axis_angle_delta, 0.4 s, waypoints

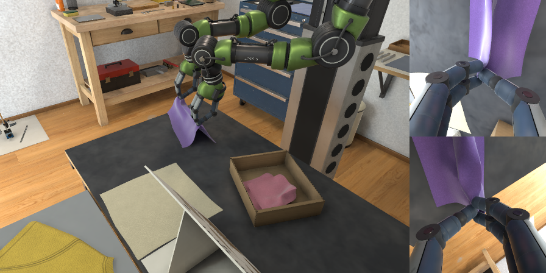R 373 -278 93, 39 -8 -92, 90 -18 39, 0, tips 0 -9 145, 12 1 146, -12 0 146. L 409 -82 93, 39 -8 -92, -90 18 -39, 0, tips 0 10 145, 12 -1 146, -12 0 146. Base. Camera 826 645 617, -43 -70 -58, -86 51 1

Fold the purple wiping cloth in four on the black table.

right position: -0.3 0.5 2.8; rotation: -0.12 -0.58 -0.81 9.2; thumb: 0.0 1.8 -0.9; index: 0.0 -1.4 -0.7; middle: 0.0 -1.4 -0.8
left position: 2.3 -0.2 2.8; rotation: -0.11 -0.62 -0.78 9.3; gripper: 0.0; thumb: 0.0 -1.8 -0.9; index: 0.0 1.4 -0.7; middle: 0.0 1.5 -0.8
base: 0.0 0.0 0.0
